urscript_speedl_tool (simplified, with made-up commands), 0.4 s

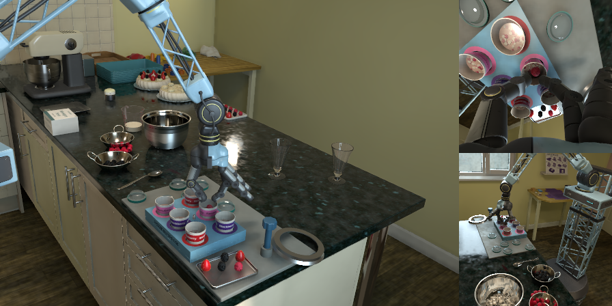R -26 662 1165, 4 100 -1, 100 -3 4, 12, tips 0 -20 176, 30 120 161, 0 16 178, -30 121 160. Camera 782, 2 41 91, 100 -5 0

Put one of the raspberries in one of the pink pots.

speedl(in_tool([0.000, 0.002, 0.015, 0.00, 0.00, 0.00]), a=5)
rq_move(255)
set_thumb([0.000, 0.016, 0.000])
set_index([0.000, 0.000, 0.000])
set_middle([0.000, -0.015, 0.001])
set_ring([0.000, 0.000, 0.000])
